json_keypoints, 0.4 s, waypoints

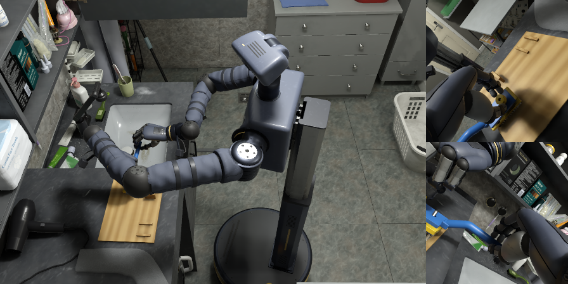R 518 115 1098, 63 15 -77, 73 23 64, 9, tips 15 34 125, 21 59 125, 3 58 124, -13 55 121, -27 57 109. L 493 275 1091, 0 0 -100, 99 -13 0, 19, tips 15 -30 124, 24 -64 125, 6 -65 125, -10 -43 56, -22 -42 51. Base. Camera -105 980 2323, 22 -60 -77, -95 -30 -3
{"right": {"points": [442.9, 97.7, 1189.9, 507.3, 111.9, 1088.6, 528.8, 118.5, 1107.5], "thumb": [15.0, 33.9, 124.6], "index": [20.9, 58.7, 124.7], "middle": [3.3, 57.8, 124.3], "ring": [-12.8, 55.4, 121.2], "little": [-27.5, 56.5, 109.4]}, "left": {"points": [493.0, 274.9, 1211.1, 513.0, 272.3, 1091.2, 473.9, 277.3, 1091.1], "thumb": [15.3, -30.0, 124.0], "index": [23.8, -63.8, 124.8], "middle": [5.9, -65.2, 125.1], "ring": [-9.8, -42.8, 55.6], "little": [-21.9, -41.7, 50.6]}, "base": [0.0, 0.0, 0.000]}

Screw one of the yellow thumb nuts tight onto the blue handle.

{"right": {"points": [443.0, 98.9, 1190.0, 510.9, 114.1, 1091.7, 525.5, 118.6, 1104.6], "thumb": [14.7, 48.8, 119.7], "index": [20.7, 51.6, 121.9], "middle": [3.7, 52.7, 122.1], "ring": [-12.6, 53.9, 120.7], "little": [-27.0, 56.9, 109.4]}, "left": {"points": [492.6, 276.5, 1213.0, 507.0, 291.5, 1093.0, 479.3, 260.2, 1093.1], "thumb": [15.4, -28.1, 124.0], "index": [23.8, -64.7, 124.7], "middle": [5.9, -65.3, 125.1], "ring": [-9.8, -41.8, 59.6], "little": [-21.9, -40.7, 53.6]}}
